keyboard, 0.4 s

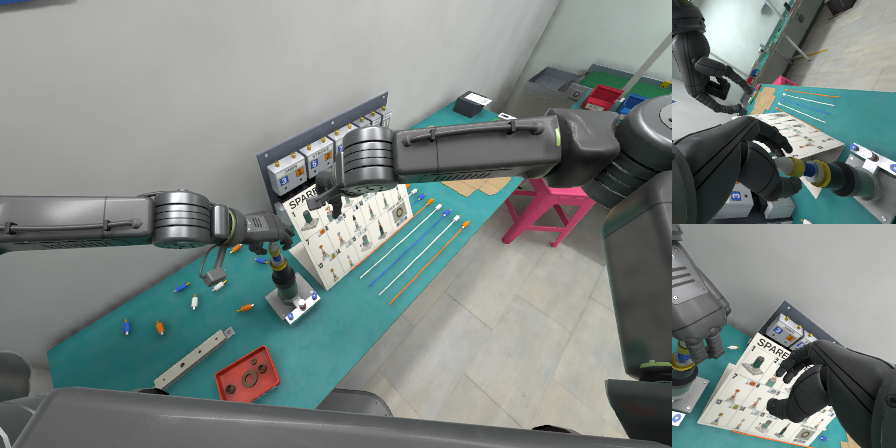R -10 376 335, 0 100 0, -44 0 90, 28, tips 12 19 104, 20 59 105, 6 60 105, -8 34 56, -18 33 50. L -128 440 280, -5 98 20, -90 4 -43, 29, tips 11 -17 104, 21 -59 105, 6 -59 105, -9 -35 49, -18 -35 45. Base. Head 4 52. Camera 702, 0 79 61, 100 0 0

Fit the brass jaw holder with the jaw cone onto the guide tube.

R> x1 L> a7 r50 w3 k1 z2 thumb 0 -1 1 index -1 1 0 middle -1 -1 1 ring 0 0 1 little 1 0 3
